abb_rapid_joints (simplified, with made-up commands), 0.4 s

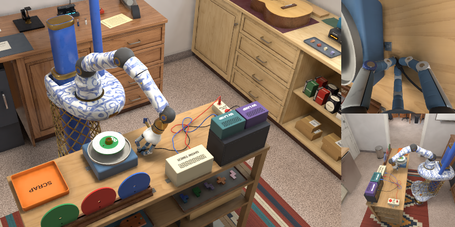R joints -8 52 -1 77 -18 72 -34, 529 -16 26, -29 -35 -89, 58 68 -45, 9, tips 0 -14 145, 10 5 146, -11 6 146. Torso joints 542. Base. Camera 1575 -841 1385, -55 53 -64, 66 75 5
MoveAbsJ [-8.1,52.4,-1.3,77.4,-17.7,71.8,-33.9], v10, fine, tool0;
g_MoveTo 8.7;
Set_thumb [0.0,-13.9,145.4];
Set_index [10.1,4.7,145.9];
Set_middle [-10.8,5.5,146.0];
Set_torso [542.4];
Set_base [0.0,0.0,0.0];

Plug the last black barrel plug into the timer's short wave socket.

MoveAbsJ [-12.2,58.2,-3.6,65.5,-20.8,88.0,-33.8], v150, fine, tool0;
g_MoveTo 0.0;
Set_thumb [0.0,-1.3,138.9];
Set_index [-10.7,-4.5,132.3];
Set_middle [9.7,-4.8,132.4];
